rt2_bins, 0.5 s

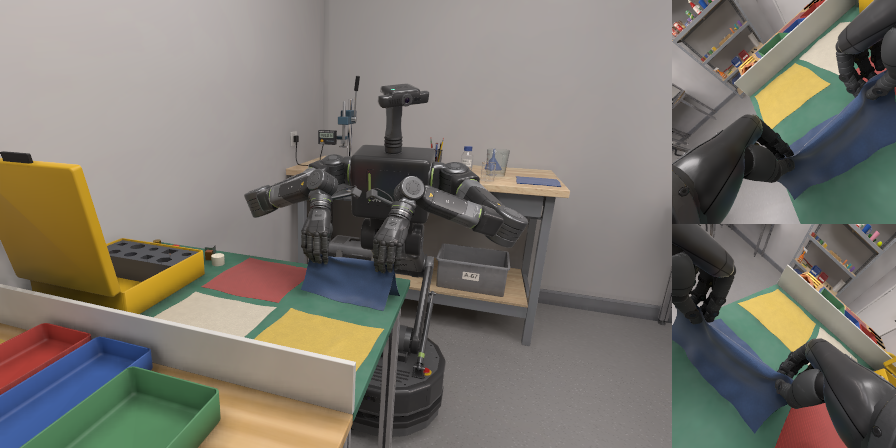R 544 -83 873, 2 8 -100, 99 16 3, 1, tips 16 44 122, 21 58 125, 5 60 124, -13 56 122, -27 57 109. L 547 81 873, 2 -7 -100, -99 15 -3, 0, tips 15 -38 125, 21 -53 126, 4 -52 126, -13 -47 121, -27 -49 109. Base. Camera 1589 303 1307, -91 -31 -29, -33 95 2

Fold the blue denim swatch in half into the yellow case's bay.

0 129 128 151 128 128 128 255 128 128 128 128 128 128 128 128 128 128 128 128 128 128 128 127 128 151 128 128 128 255 128 128 128 128 128 128 128 128 128 128 128 128 128 128 128 128 128 128
